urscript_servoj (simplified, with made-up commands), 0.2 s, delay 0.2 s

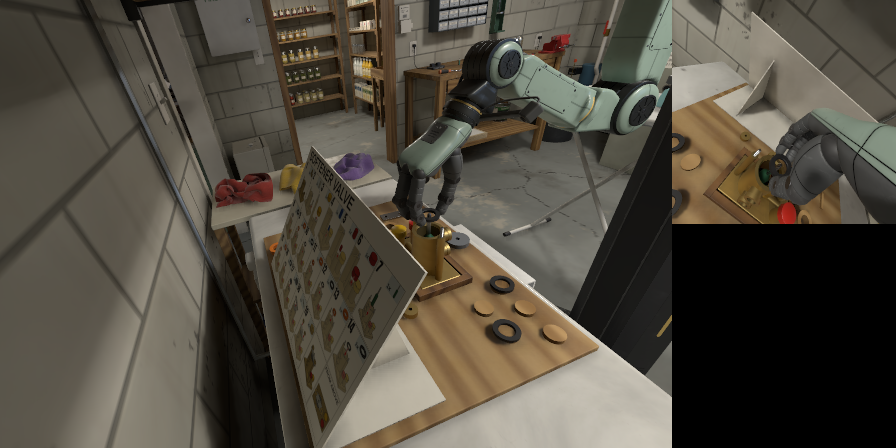R joints -29 -4 122 4 -80 -5, 465 247 162, 2 1 -100, 82 57 2, 34, tips 19 28 149, 31 82 150, 8 82 150, -14 51 67. Torso joints 806. Base. Camera 499 752 476, 24 -80 -55, -97 -20 -13
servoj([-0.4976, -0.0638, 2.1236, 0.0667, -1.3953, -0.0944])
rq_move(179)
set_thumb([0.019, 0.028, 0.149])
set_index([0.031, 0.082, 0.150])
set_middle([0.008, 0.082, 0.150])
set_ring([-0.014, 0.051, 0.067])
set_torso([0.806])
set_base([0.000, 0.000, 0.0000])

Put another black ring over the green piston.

servoj([-0.4998, -0.0862, 2.0771, 0.0656, -1.3249, -0.0968])
rq_move(212)
set_thumb([0.020, 0.040, 0.146])
set_index([0.030, 0.074, 0.148])
set_middle([0.007, 0.077, 0.148])
set_ring([-0.014, 0.051, 0.068])
set_base([0.000, 0.000, 0.0004])
